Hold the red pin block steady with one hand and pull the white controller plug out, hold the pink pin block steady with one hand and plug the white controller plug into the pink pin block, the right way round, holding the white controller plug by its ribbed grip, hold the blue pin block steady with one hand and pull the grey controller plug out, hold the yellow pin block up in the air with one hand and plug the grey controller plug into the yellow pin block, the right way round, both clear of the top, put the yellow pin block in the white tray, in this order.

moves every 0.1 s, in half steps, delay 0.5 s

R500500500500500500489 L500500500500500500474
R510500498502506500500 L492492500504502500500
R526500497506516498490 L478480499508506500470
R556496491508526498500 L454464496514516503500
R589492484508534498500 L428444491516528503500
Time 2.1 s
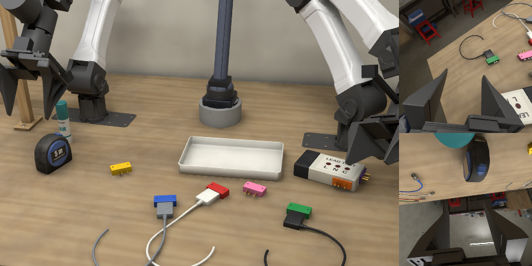C528 R415611475487571431599507489075 L568613436456554428446547569075

R605486477506542498500 L412430488516536503500
R609484471502550500500 L404428488514542501500
R606488469500556500500 L418442492512534501500
R610494465498558500500 L446462495510522498500
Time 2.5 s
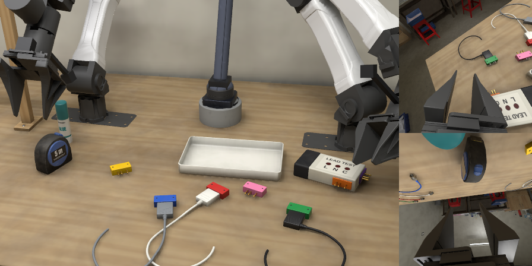C528 R420612474487573432599507489058 L564612436452555431448546572036

R614500463496558500500 L474482497508510498500
R618504461494556498500
R624512462494554496500
R626520464494552494500 L500500498
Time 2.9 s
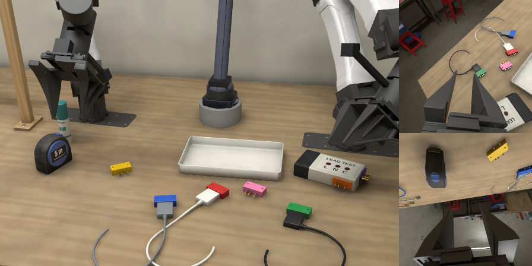C528 R440611469484576437598506483058 L550600434438556446467544584036

R628530468496550494500
R628536470498548494500
R627544476502544492500
R629548480506542492500
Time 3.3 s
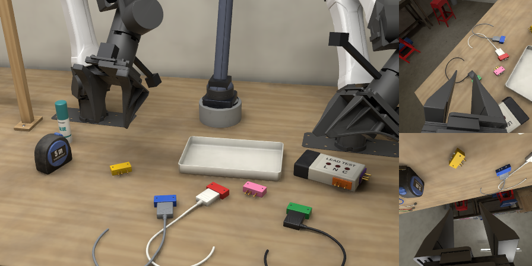C528 R461612464473577442594506465058 L547598434435557450471542586036

R627554482506540490500
R625560482506538490500
R609564485504532490500
R583564490504524492500
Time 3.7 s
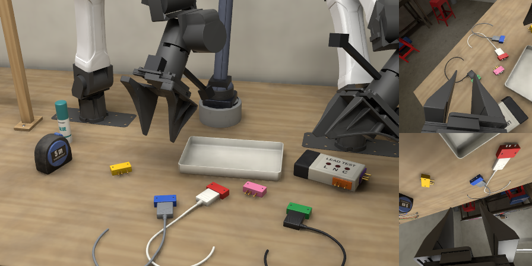C528 R483617458467579448586503449058 L546599434435558451471541586036

R550554496
hold
R512518503
hold
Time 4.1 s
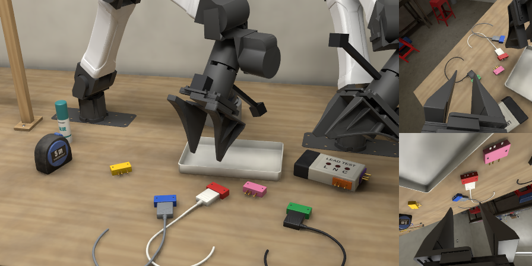C528 R503624452464581453578499437058 L546599434435558451471541586036

hold
R498518508508498500500
R485536513516492505500
R471550513524490509500
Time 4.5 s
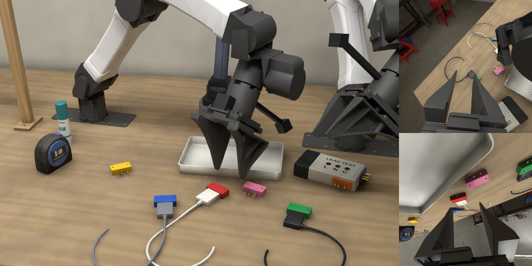C528 R509630452462581456574498433058 L547599434435558451471541586036

R463560510528488509500
R464558502524492507500
R470556499518496505500
R482552501
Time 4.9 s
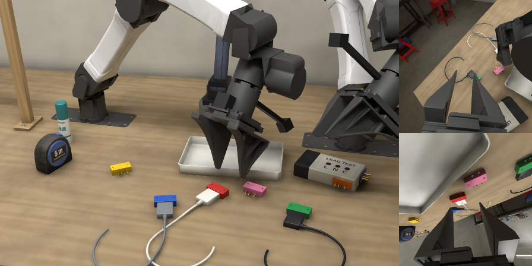C528 R509629451462582456574498432058 L547599434435558451471541586036

R492544508510498502500
R496536508508498502500
R498530508
hold
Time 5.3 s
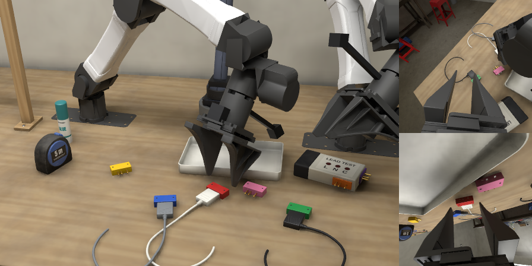C528 R503634452460584463576507435058 L546599434435558451471541586036

hold
hold
R498526504506498502500
R498528502506496500460
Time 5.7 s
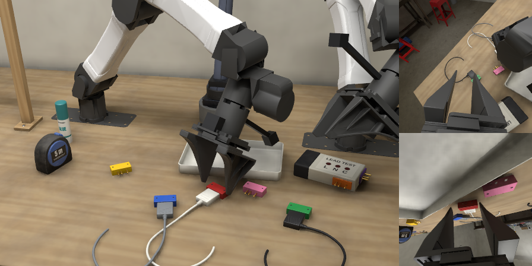C528 R502637452460584464576508435058 L546599434435558451471541586036

R498528502506496500460
R498526502506498502460
R498526504506498502490
R498520504506498500490
R498490506506498500490
R500452506506496496500
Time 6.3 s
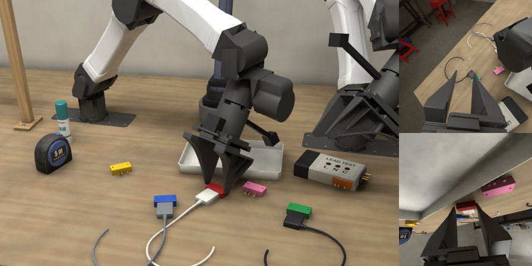C528 R503637451461584463576508436039 L546599434435558451471541586036

R504416506506492490500
R512382503505488482500
R514366497499480470500
R512362497496472460500
R508368500496466454500
R502386504498460452500
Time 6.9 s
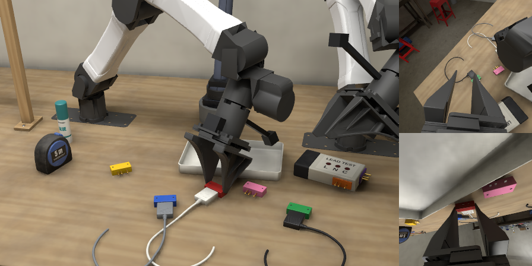C528 R503636452461585465577510437039 L546599434435558451471541586036

R500408510500456452500
R499424512500454452500
R499430516498452450500
R501428516496452448500 L498496500502500500500
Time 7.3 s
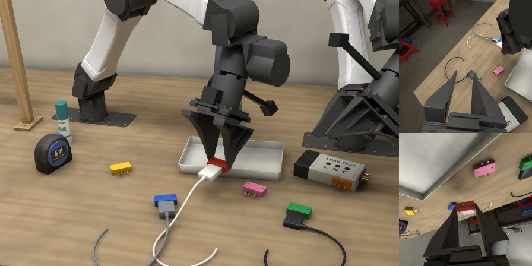C528 R504618451477589461583497444039 L546599434435558451471541586036

R503430514494450448500 L486490509502510500500
R503436514495450446500 L471480523500524502500
R503450516495450446500 L452470532502538502500
R501462518494450448500 L440460537502550504500
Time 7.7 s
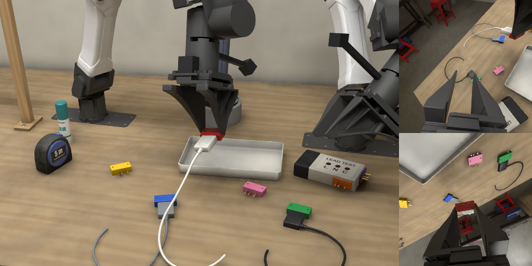C528 R501607453501592460588481457039 L546599434435558451471541586036

R501470522494450448500 L432456543502556504500
R503470522493450446500 L428460547504560504500
R501468524491450446500 L428464549506560504500
R499468526493450444500 L430468551506560504500
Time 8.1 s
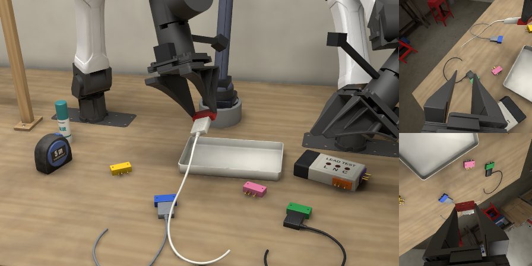C528 R498600454528589463588461473039 L544598436432558455476540588036

R499478526497452444500 L432472549506560504500
R497490528501452444500 L432476549506558504500
R495492532505454444500 L434480549506558504500
R494490536505454444500 L434484549506558504500
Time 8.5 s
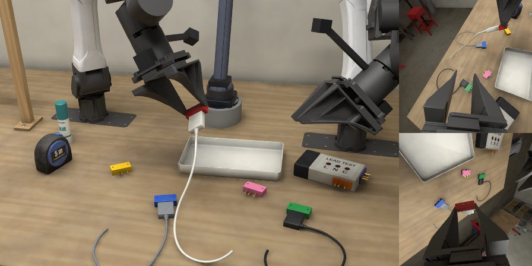C528 R495599457551581471582444487039 L534593440423559475500539592036

R495484530505454442500 L436488547506558504500
R495478526501456442500 L436492545506558506500
R495476522501456440500 L436496543506558506500
R497474520499460442500 L440500541506556506500
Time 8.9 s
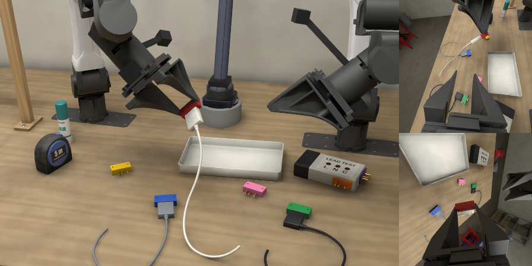C528 R492599460571568483569427499039 L524590445419559499525536590036

R501476512498466450500 L446500534506548506500
R504478502496474458500 L455500526504538504500
L471498519
R502480500495488478500 L483494511
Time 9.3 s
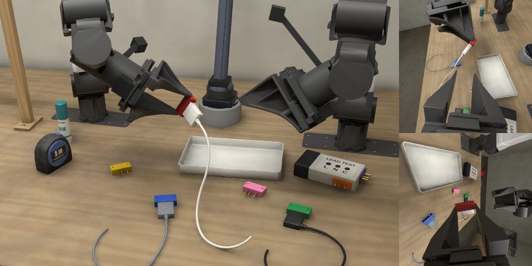C528 R490598462586551499550414507039 L514590451422559522548533581036

hold
R500486498
hold
hold
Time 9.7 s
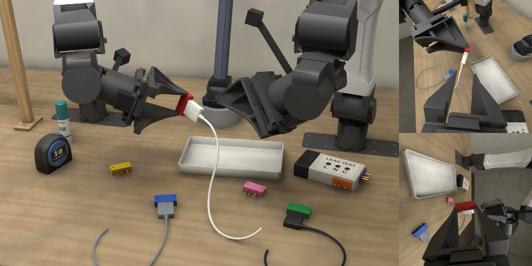C528 R490598463593535511533407513039 L507592454428558539564532570036

hold
hold
hold
hold
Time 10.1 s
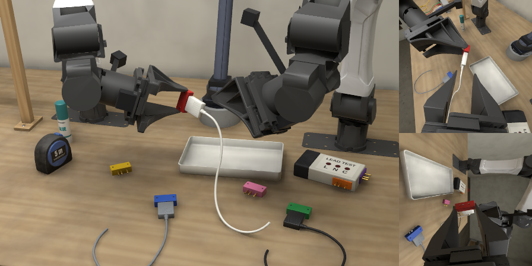C528 R490596463594531513529406515039 L506591455429558540565532569036

hold
L484510499500500500500
L472524501500498496500
L454534508500500496500
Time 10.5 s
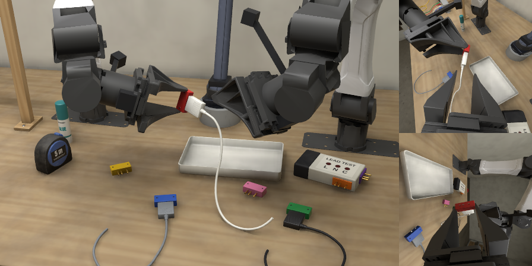C528 R490597463594531513529406515039 L506591455429558540565532569036

L443542515500502496495
L443546517
L449544514498500496497
L463538510498500496500
L478530509
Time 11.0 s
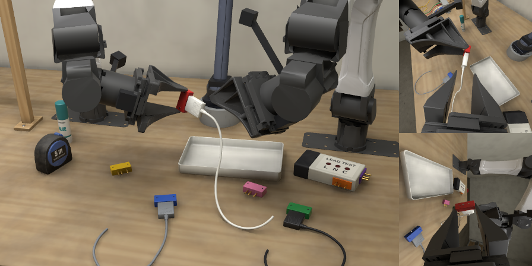C528 R490597463594531513529406515039 L504592456429558540565533568036

hold
L494520502502498494500
hold
hold
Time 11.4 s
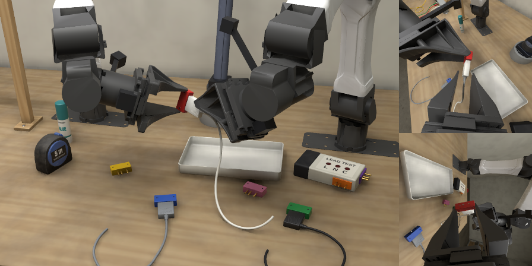C528 R490597463594531513529406515039 L497596459430558542567533566029

L496506504500498502500
L494498506498498506500
L496500510498498508500
L499498512
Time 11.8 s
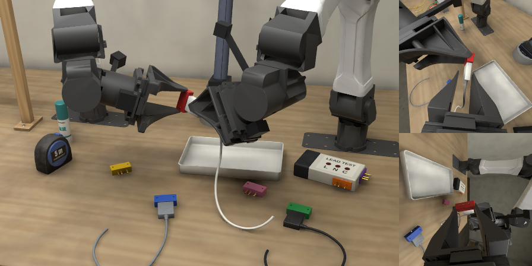C528 R490597463594531513529406515039 L496597460430558541567533566029

L499492512
hold
L498488508500502506500
hold
hold
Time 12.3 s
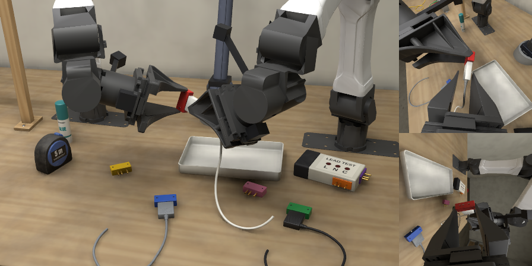C528 R490597463594531513529406515039 L495599460429558541566534567029

L500488510502502504472
hold
hold
hold
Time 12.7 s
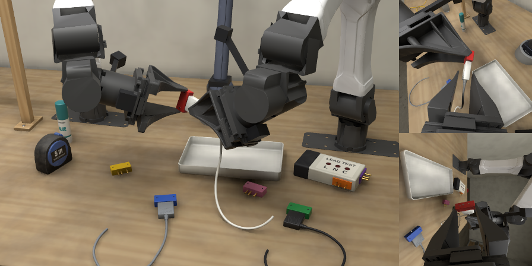C528 R490597463594531513529406516039 L495599460429558540566535567029

R500492496504500494500 L500492506500500504500
R499490512514502499500 L505506486494494498500
R497488528526502501500 L512522463486488489500
R494480544538502502500 L519536441481482483500
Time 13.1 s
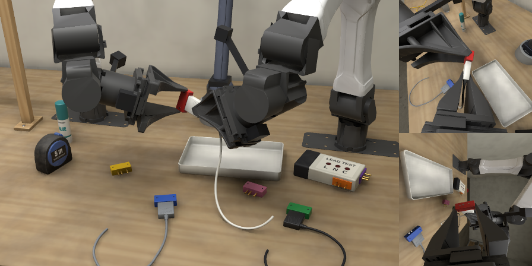C528 R490597463594531513529406515039 L496599460429558540566535567010

R493474558550502502500 L524548425475478477500
R491468566556502501500 L530556413471474475500
R491464574562502501500 L535560404467470472500
R490460578566502501500 L537566396465468470500
R490458578 L537566394465468468500
R495464566554502499500 L528556411469474475500
R503474530520500497500 L506526466486492489500
R506486492490500496500 L485498523502508502500
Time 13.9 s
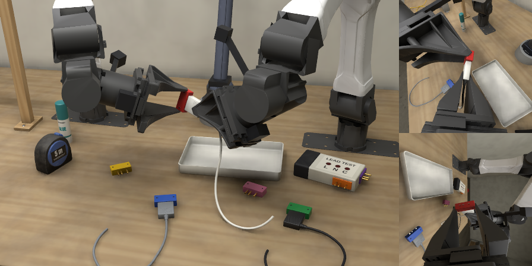C528 R490596464594531514530405512039 L496600459429559538565535567010

R509496476474500495500 L478480543512514509500
R509496474474500495500 L480478543514514511500
hold
R507492486 L491484520
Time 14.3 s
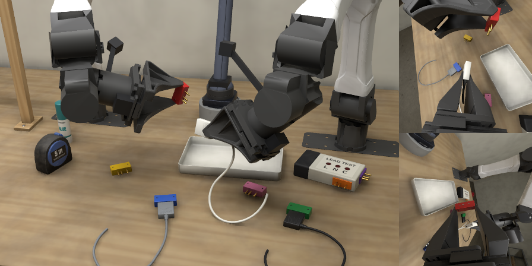C528 R488595471593530520532406490039 L500605448431569523561537570010

hold
hold
R504504494495506512500 L508476496504498506500
R504518490499514524500 L521462481502494506500
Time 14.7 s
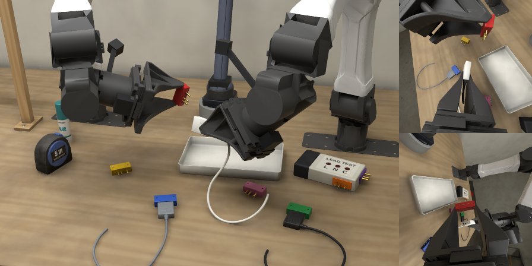C528 R489596469594530517531405497039 L498604453431567528564537568010

R509528484498522536500 L536446454504488508500
R511534480496530544500 L547432430506480510500
R515536471494536548500 L554418412505476514500
R518538465490540548500 L558414413507474514500
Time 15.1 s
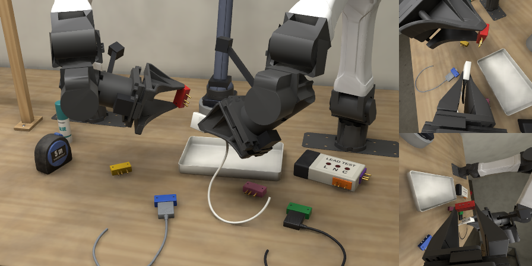C528 R489596468594530517531405499039 L498603453431566529563536568010

R516538463490542550500 L560416417511474513500
R514538461492542550500 L558422419513474513500
R514530459490544550500 L549436428512478511500
R512526457490544550500 L539452444510484508500
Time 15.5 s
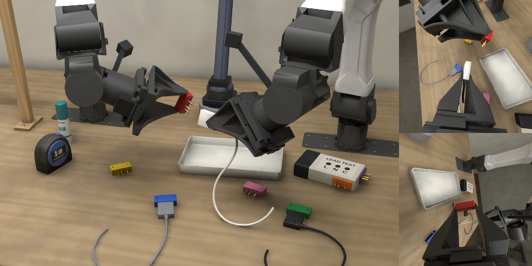C528 R490600467589545509545411496039 L504597444427564523555537575010

R508534460494544552500 L524470467508490506500
R504544464498542552500 L511482484506496506500
R502546464497542554500
R500542464495542554500
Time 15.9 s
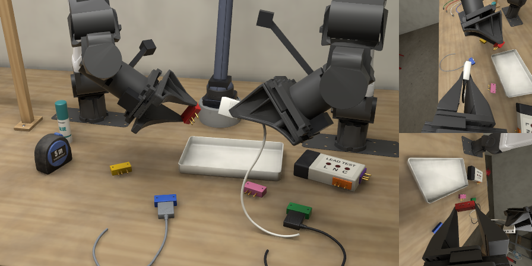C528 R494605464578562494562422491039 L513586430421560511541539582010

R499542468495542554500
R497546472495542556500
R495546474495542556500
R493544472493542556500
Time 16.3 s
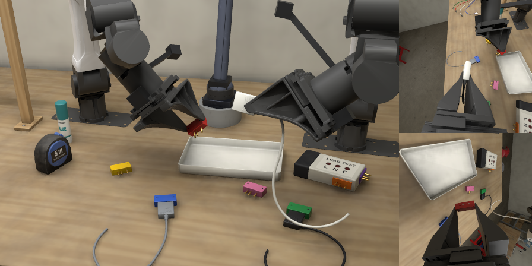C528 R496610462560578483576437481039 L516583426420559509537538585010

R493540472491542556500
R491536472491542556500
R493534474491542554500
R491534474489540554500
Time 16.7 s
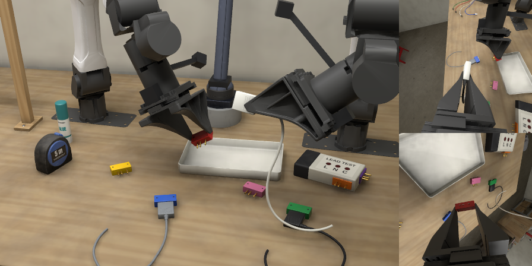C528 R498615459538588473584455471039 L516583426420559509537538585010

R491534478489540554500
R489534479489540556500
R489532481489540556500
R489532483489538556500
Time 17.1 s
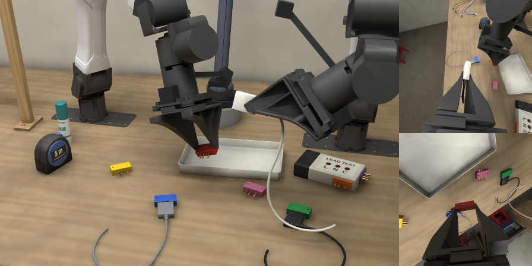C528 R500620456512593465587473459039 L516583426420559509537538585010

R489536485490536550500
R489544487492532544500
R488560493
R486570499499514524500
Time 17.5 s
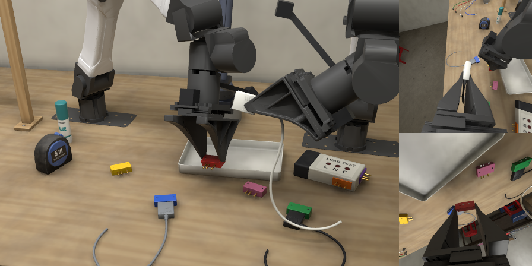C528 R503624453487591461584490447039 L516583426420559509537538585010

R484566503
R486552505501504512500
R488538505
hold
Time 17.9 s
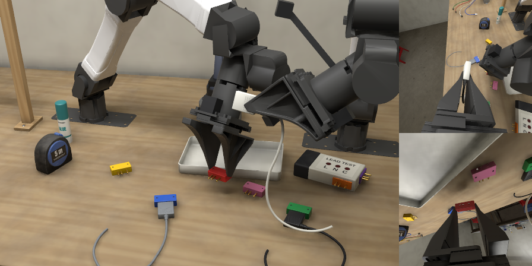C528 R505630450465585461577503436039 L516583426420559509537538585010

hold
hold
hold
R494520500500502506512
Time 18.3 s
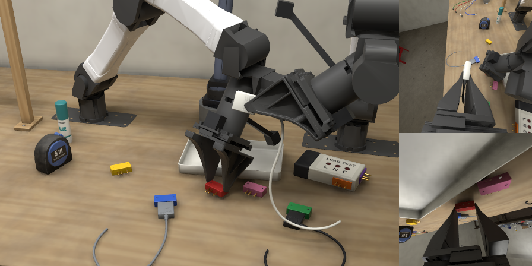C528 R503637451459584464575508434039 L516583426420559509537538585010

R494514500
R496480504500502504500
R500442508498500502500
R504418510498500500500
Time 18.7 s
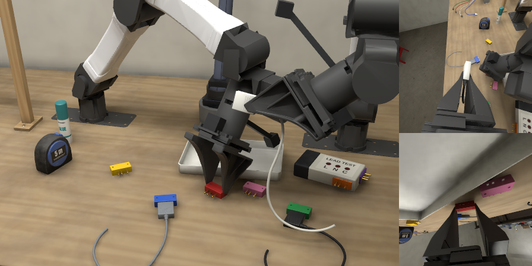C528 R503637451459584464575508434039 L516582426420559509537538585010

R508408508498498500500
R514426507500492504500
R520454505500486510500
R546476502498476510500
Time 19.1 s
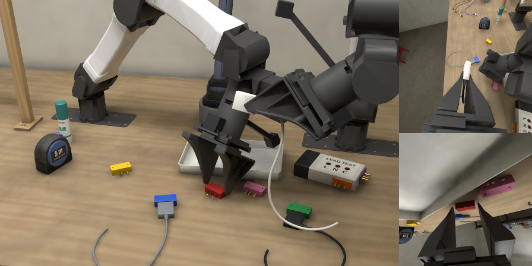C528 R502636452458584465574509434051 L516582426420559509537538585010

R572500501497470512500
R588530500496468510500
R586548500496470508500
R554556505500478508500
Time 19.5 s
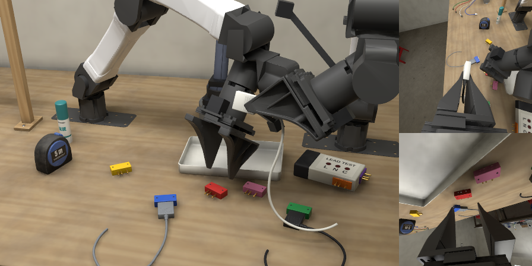C528 R505626452460584463576507435051 L516582426420559509537538585010

R522554503502486510500 L498494496
R506540498
hold
hold
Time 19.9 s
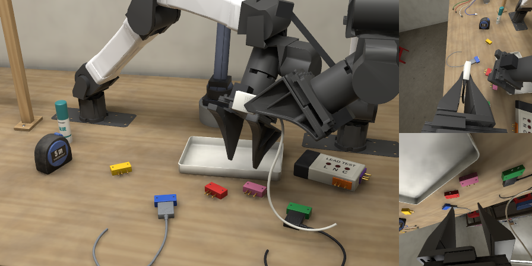C528 R518625452466582455584505445051 L516582426420559509537538585010

hold
hold
hold
R494520496
